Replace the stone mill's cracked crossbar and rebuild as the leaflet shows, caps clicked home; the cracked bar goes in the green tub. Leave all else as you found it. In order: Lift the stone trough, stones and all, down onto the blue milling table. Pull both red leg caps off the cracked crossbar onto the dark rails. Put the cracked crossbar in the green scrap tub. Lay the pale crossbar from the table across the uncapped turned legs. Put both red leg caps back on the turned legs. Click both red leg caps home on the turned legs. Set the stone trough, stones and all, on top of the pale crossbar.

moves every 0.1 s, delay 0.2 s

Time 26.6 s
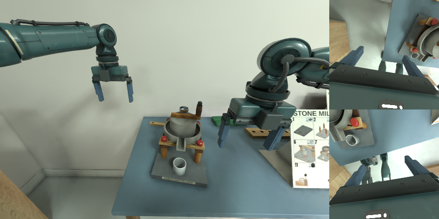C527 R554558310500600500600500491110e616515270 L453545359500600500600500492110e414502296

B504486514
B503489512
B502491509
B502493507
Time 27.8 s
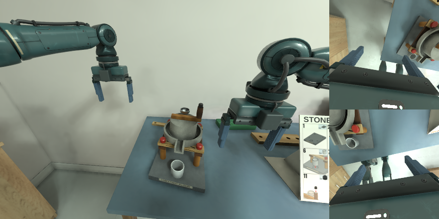C527 R554558310500600501600500491110e616515270 L453545359501600500600499492105e413502296

R497515528514508517460 L525522502511493481460
R497518536517509521460 L532528502514491477460
R498519540519510522460 L534530501515490474460e466520487
R499517540520510522461 L534529501515491474467
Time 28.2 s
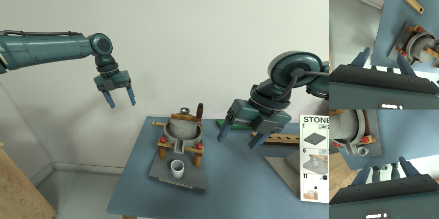C527 R552564321478595521595525483074e623524265 L462554360524596516597476500069e402507292

R501516540520510522500 L533528501516491474500
R502514539519510522500e512521481 L531525501515491475500
R502510530515508518500e508515486 L524519500512492479500
R502506521511506513500 L517513499509494484500
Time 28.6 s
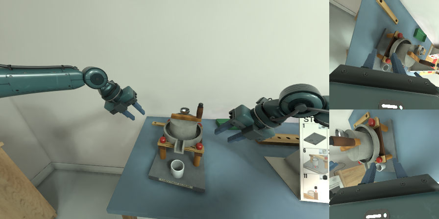C527 R552570338456575549579558482038e629534257 L476565360552575541581442503036e391516288

R502506518510505510500 L514511500508496488500
R503506518509505510500 L513511500507496489500
R501507517509505510500 L514512500506496489500e497520506
R499508517509505509500 L516513500506497489500
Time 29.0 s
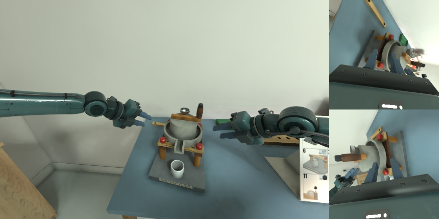C527 R553573346449558563567573486035e630539254 L483571360562558553568427501036e390518288

R498510518508505509500 L515514502506496489500
R497510519508504510500 L515514503507496489500
R495511516507503509500 L514513504506496490500
R492513512505503506500 L513513505505497493500
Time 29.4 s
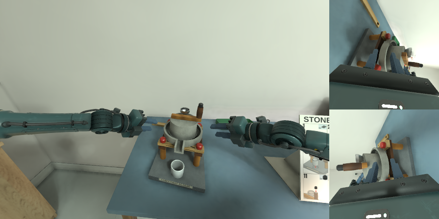C527 R552577353446543573555583492035e630544256 L490577361567543561556417497036e388537292

R493510507503502503500 L510509505503498496500
R497505504 L505505502
hold
hold
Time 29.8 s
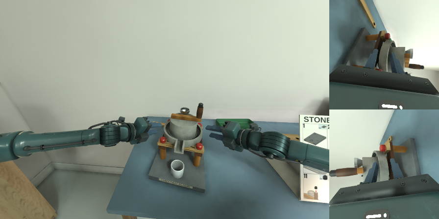C527 R550581357446536576550587495035e628550259 L494581362568535565550413496036e390548294

hold
R492502501 L506503503
R485504503 L513505505
R484504505 L515506505
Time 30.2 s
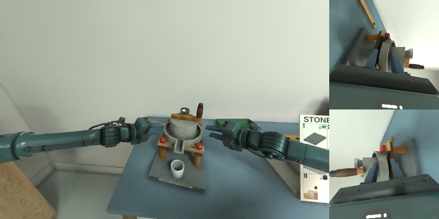C527 R549581357446536576550586495035e628551260 L495581362568535565550413495036e390549295

R488504506 L512505504
R490503505 L510503504
R491503505 L510503504
R495502504
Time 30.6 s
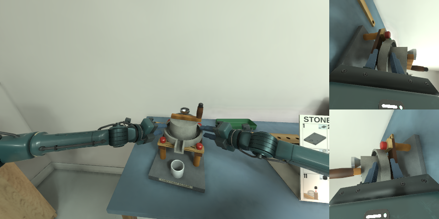C527 R543583359446536576550586495035e625555265 L500583364568535565550413495036e395552298

hold
hold
R500500499500500500465 L500500500499501500464
hold
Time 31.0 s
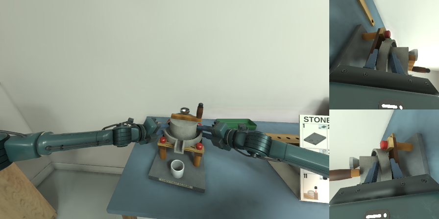C527 R541583360446536576550586495035e624555266 L502583365568535565550413495036e396552299

L500500500500500500500
hold
hold
hold
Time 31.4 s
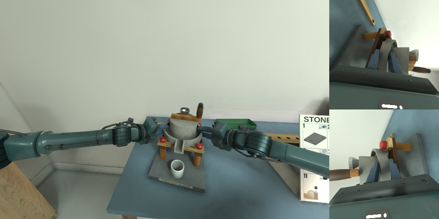C527 R542584360446536576550586495028e624556266 L501584365568536564550413496028e396551299

R498492500 L502492499
R497486500 L503486499e503487503
R497476500 L503476499e500479502
R496465499 L503465499e500477502
R496454498 L503455498503501499500
R497448498 L503448497
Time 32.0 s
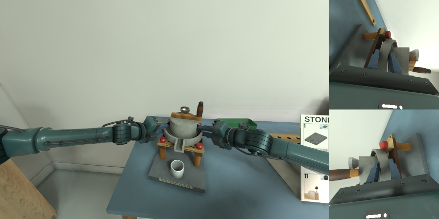C527 R542580360447538576551586492028e625551266 L501580365567538564551414498028e396544299

R497452498 L503453497
R496462498 L502462498
R496476499 L502476498
R496484499
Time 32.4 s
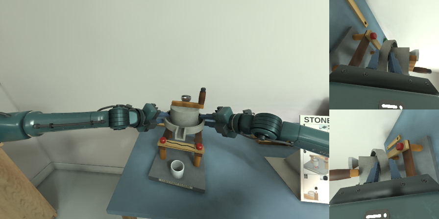C527 R542566360447538576551586492028e625545266 L502566365567538564551414498028e396535299

hold
hold
hold
B497498500
B493493500
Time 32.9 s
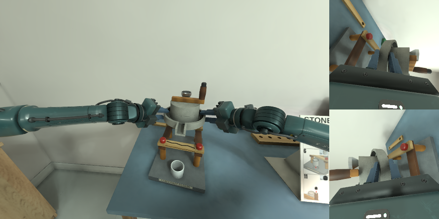C527 R542563360447538576551586492028e625544266 L501563365567538564551414498028e396534298

B487488500
B482482500
B477478499
B473474499
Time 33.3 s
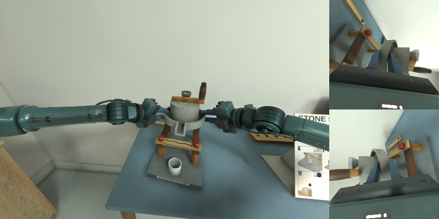C527 R542563360447538576551586492028e625544266 L501564365567538564551414498028e396534298

B470471500
B467468500
B464465500
B462463499
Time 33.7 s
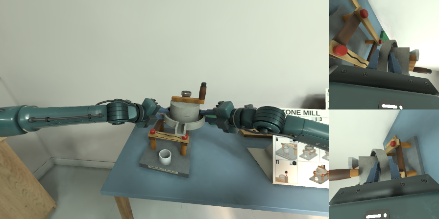C527 R542563360447538576551586492028e625544266 L501563365567538564551414498028e396534298

B461462499
B461462499
B461463500
B462464500
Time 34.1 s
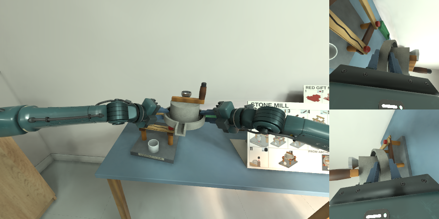C527 R542563360447538576551586492028e625544266 L501563365567538564551414498028e396534298

B464466500
B467468499
B471471499
B474475500
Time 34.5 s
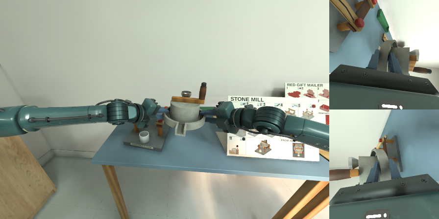C527 R542563360447538576551586493028e625544266 L501563365567538564551414498028e396534298

B478479500
B482484500
B488488500
B493493500
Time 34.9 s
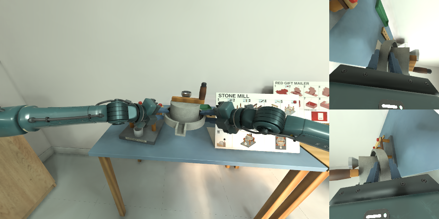C527 R542563360447538576551586493028e625544266 L501563365567538564551414498028e396534299

hold
hold
hold
hold
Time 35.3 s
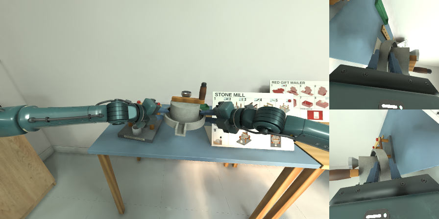C527 R542563360447538576551586492028e625544266 L501563365567538564551414498028e396534298

hold
R497482499 L503483498
R496478500 L502479499
R495485502 L501485502
R494499505 L500499504
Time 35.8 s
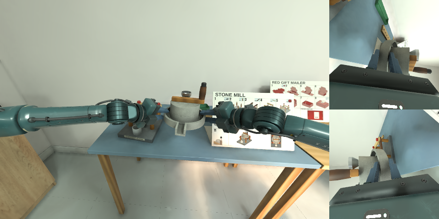C527 R542562360447538576551586492028e625543266 L501562365567538564551414498028e396532298

R494515509503499502500 L500515507503501498500
R494524511 L499524509
R493530511503499502500 L499530510503501498500e502530504
R493531513e497513505 L498531511504500498500e503532503
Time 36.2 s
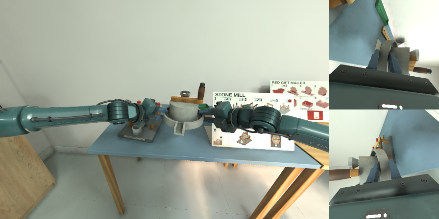C527 R541568363447538576551586493028e623548269 L500568368566538564552414497028e397539299

R492530514503499502500e489523511 L498531512e504532502
R492529514503499502500e487529510 L497530513e505532502
R493531511503499502500e487531508 L498531510e505534499
R494530509e488527505 L500530507e506535498
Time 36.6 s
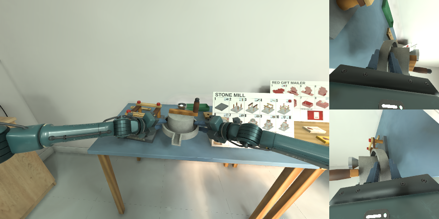C527 R539584369446537576551586495028e620554272 L499584373566537565552414497028e398549300

R496527504 L501527503503500498500e506533496
R497521501 L502522500e506528496
R497513499 L502513499e504521496
R497507499e494520496 L502507499e504517497
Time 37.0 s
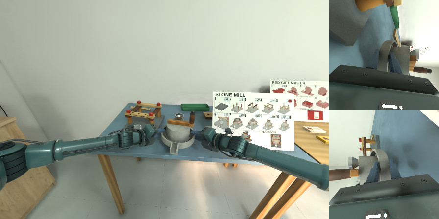C527 R538601372446536576551586496028e615566274 L498601377566537566552415496028e400562299

R497502500 L502503499e503513497
R497500500 L502501499e503512497
R497500500 L503500500e503512497
R497504500 L503504499e503512497
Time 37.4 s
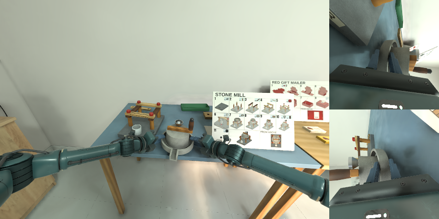C527 R538610372446536576551586496028e613574273 L497610377566537566552414496028e402569298

Le502511497
R497505500 L503505499
hold
hold
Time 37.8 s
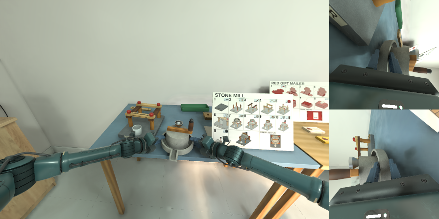C527 R538610373446535576551586496028e613575274 L498610378565536567551414496028e402571299

R499500499 L502500499
R499499499501499501510 L503499499501502499510
R499498499501499501508 L503498498501502499508
hold
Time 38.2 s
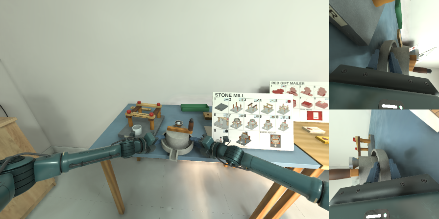C527 R538610373446535577551586496028e613575273 L498610377566535567551414496028e402571298

L500499500
R502499499 L499499500
R507497496 L496498498
R513495492 L491497496
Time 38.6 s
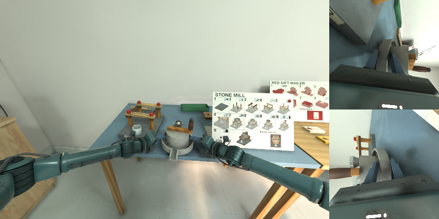C527 R537609373445534576550587498036e613575273 L498609377567534566550414494036e402571298

R518490489 L486496495
R521483486500500499504 L485495494
R522468485499498495500e521463488 L484490493
R521456486498496490500e521449490 L485485492500500500504
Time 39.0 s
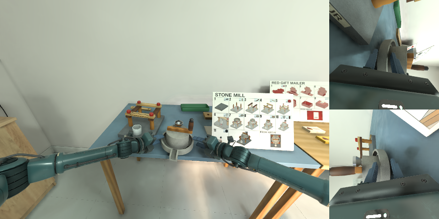C527 R543606369445534576550587498036e619570268 L494608375567534566550414494036e398570295

R517452487496494485500e515450493 L488483491
R514453487494492480500e509457495 L493484489
R512452486493490478500 L497483486
R514449486493490477500 L499481481e489489493
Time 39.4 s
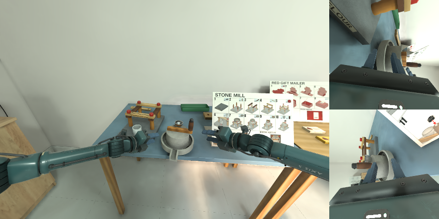C527 R552589363448546572564577498040e626550264 L488602372567534566550414494040e392564292

R513454487494491480500 L501483480e490489494
R510466490496493484500 L500487485
R506481495497495490500 L500493492
R502492499
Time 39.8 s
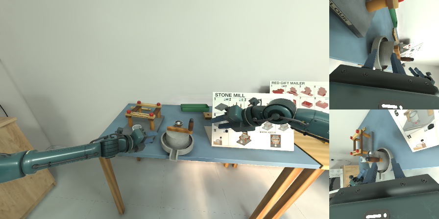C527 R558569358456566561584554501040e626539265 L488595364567534566550414494040e388560290

R501498500
hold
hold
hold
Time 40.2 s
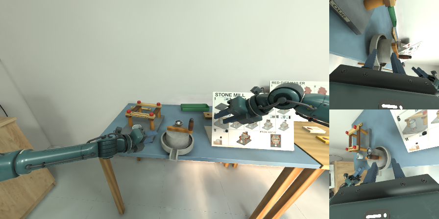C527 R559565357459570558587549503040e626538265 L488593363567534566550414494040e387559290

hold
R499500501
hold
R500500501
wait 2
B502501501
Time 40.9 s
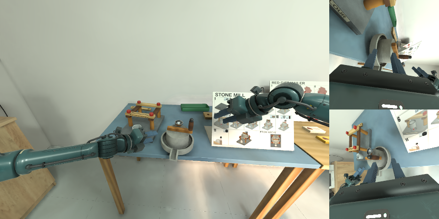C527 R559565358459570558587549503040e625538265 L488593363567534566550414494040e387559290

B509502509
B521505524
B535509539
L499501501500500500500 B547512552
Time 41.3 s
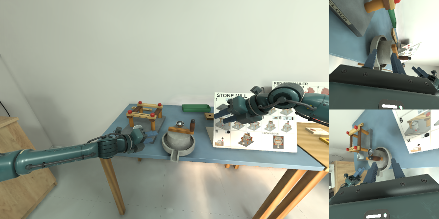C526 R559565358458570559587550503040e625538266 L488593363567534566550414494040e387560290

B555514560
B558516564
L500501501 B558516564
B553514559
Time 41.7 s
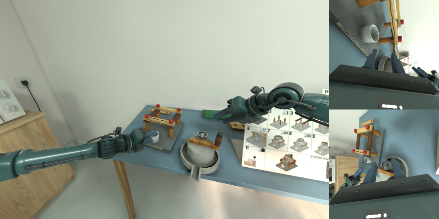C527 R559565358458570558587549503040e625538265 L488593363567534566550414494040e387560289

B544512549
B533509537
B520505522
hold
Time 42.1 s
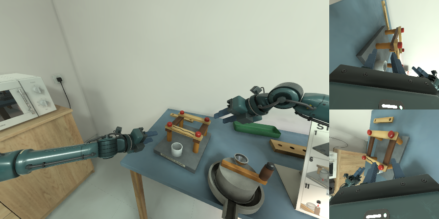C527 R559566358459570558587549503040e625538265 L488594363567534566550414494040e387560289

hold
hold
hold
hold
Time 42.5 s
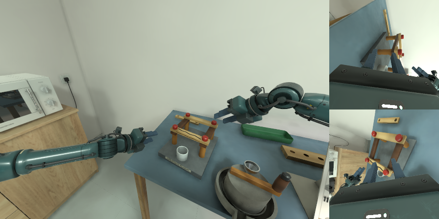C527 R559565358459570558587549503040e625538266 L488593363567534566550414494040e387560290

hold
R497502499499499497500 L504492497500499503500
R494505497498497493500 L508484495500499507500
R489508495497496488500 L515479494502505515500
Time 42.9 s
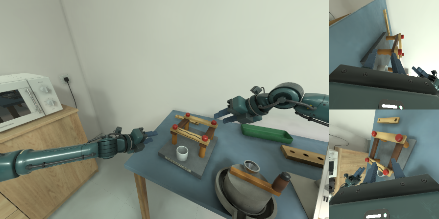C527 R559566357459571558588548503040e625538266 L488592362566535566551414494040e388559290

R486510494496495485500 L519479494503512522500
R483510493495494483500 L520480496505517525500
R483509492495494483500 L519485499505520524500e530430515
R484508493496495485500 L517488501505520521500
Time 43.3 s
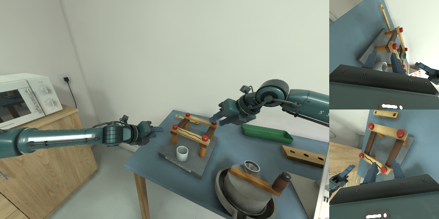C527 R553569355471581551595530507040e620534273 L496584360563550559571432481040e394539298

R487507494497495487500 L514488504505518518500e534444505
R489506494497496488500 L513489505504517516500e527468505
R491507495497496489500 L513490506504517514500e517495508
R491508497497497491500 L514492506505519514500e512511511
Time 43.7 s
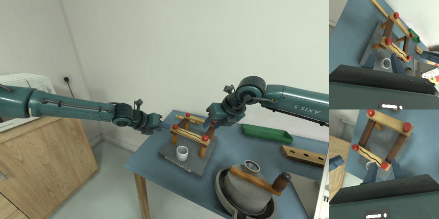C527 R547572352485588545599510513040e613530280 L502579362562563546578455456040e407517301

R494509498498498494500 L515493508506521514500
R497509499499499496500 L517491511507524515500
R499507499499499498500 L518492514509526516500
L516495516510526517500
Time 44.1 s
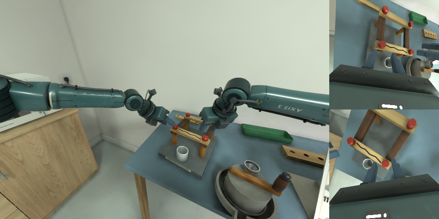C527 R545576351492590542599501517040e609529284 L509575366560573533568476431040e414522306

L512501515509522514500
L508508511507516511500
L503511506504509507500
R500500500 L501505502502504503500
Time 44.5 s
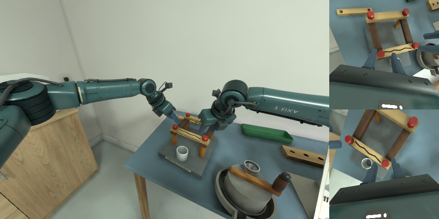C527 R544577351493591541599500517040e609529284 L514574371554580525547495412040e423525311

hold
L500500500
hold
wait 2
R501500499
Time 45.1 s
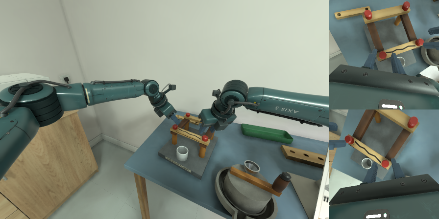C527 R544577351493591541599500517040e609529284 L514577372552582524542500409040e427527312

hold
R500500499
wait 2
R500506500500500499500 L500506501
R500513500 L501512501e501504501
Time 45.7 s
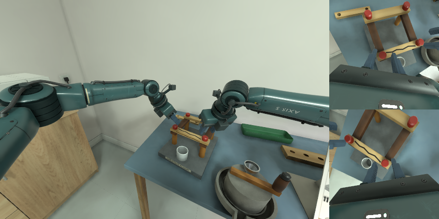C527 R545577351493591542599500517040e609529284 L514577372552582524542500409040e427527312

R499516500 L501515501e501504501
R500514500 L501514501e501504501
R500512500 L500513500
R500511500 L500511500
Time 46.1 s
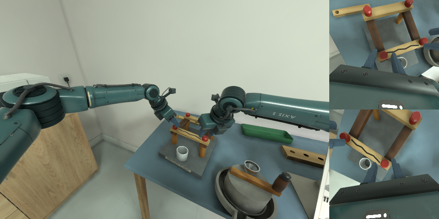C527 R544582351493591541599499517040e609532285 L515582372552582524542500409040e427529312

R500507500 L500507500
hold
hold
R500500500500500500460 L500499500500500499460
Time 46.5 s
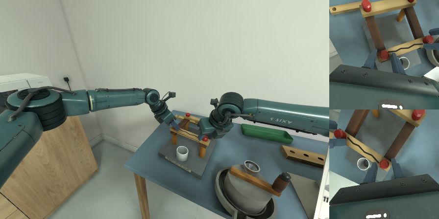C527 R544586351493591542599500517040e610533285 L515585372552582524542500409040e427530313

hold
L500500500500500500500
hold
hold
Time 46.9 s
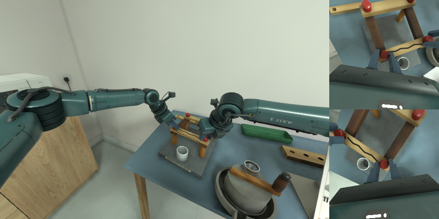C527 R544586351493591542599499517026e610533285 L515585372553582524542500409025e427530313

hold
R500496500 L500503500
R500493500 L500505500
R500490501
R500490501
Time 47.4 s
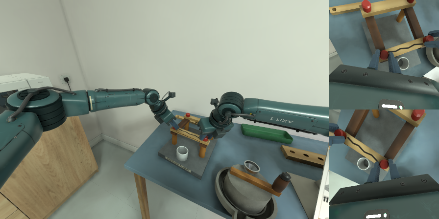C527 R545584351493591542599499517026e610532285 L515585372553581524542500409025e427530313

R500490501
R500490500
R500493500
hold
